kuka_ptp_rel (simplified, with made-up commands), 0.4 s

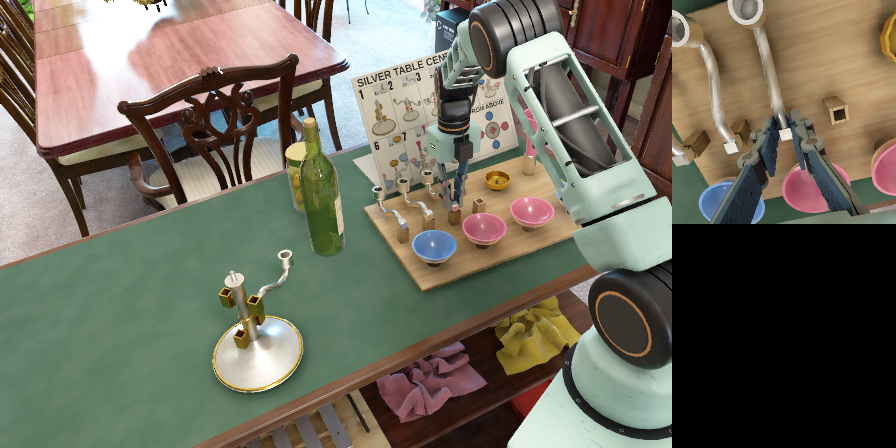R joints 24 51 -16 81 15 52 -19, 502 -322 71, -5 2 -100, -43 -91 0, 16. Torso joints 428. Base. Camera -11 477 819, 57 -50 -65, -72 -69 -10

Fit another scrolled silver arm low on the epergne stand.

PTP_REL {A1 -0.30, A2 -2.61, A3 -0.47, A4 -0.09, A5 -0.70, A6 2.65, A7 0.41}
GRIP(0.0)
